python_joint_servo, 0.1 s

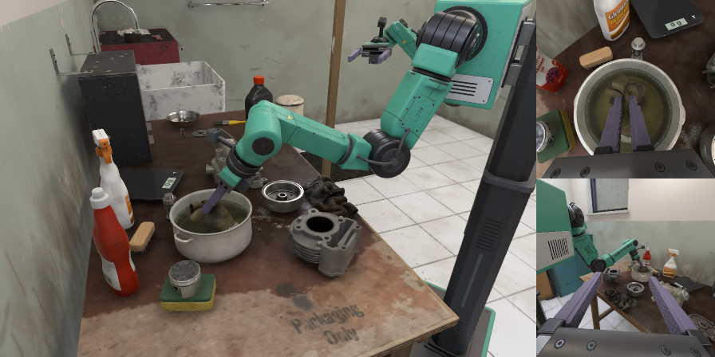R joints 2 27 15 127 122 -93 134, 344 -78 322, -13 99 -7, 99 13 -5, 80. L joints 10 14 45 98 19 -84 153, 416 548 95, 55 15 -82, 26 -96 0, 10. Torso joints 763. Camera -88 1009 539, 52 -70 -49, -81 -59 -1
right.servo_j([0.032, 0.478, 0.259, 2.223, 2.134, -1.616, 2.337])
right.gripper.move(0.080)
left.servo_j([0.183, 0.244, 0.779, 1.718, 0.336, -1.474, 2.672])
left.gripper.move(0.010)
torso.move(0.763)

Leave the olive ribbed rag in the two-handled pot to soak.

right.servo_j([0.032, 0.478, 0.259, 2.222, 2.134, -1.616, 2.335])
left.servo_j([0.159, 0.223, 0.779, 1.655, 0.337, -1.380, 2.649])
left.gripper.move(0.006)
